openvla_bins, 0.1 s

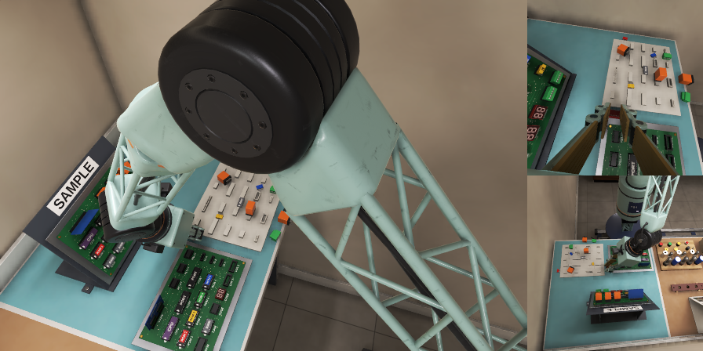R -190 148 993, 15 24 96, 95 23 -21, 24. Camera 907, -1 -64 -77

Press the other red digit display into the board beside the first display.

128 124 130 115 125 131 31
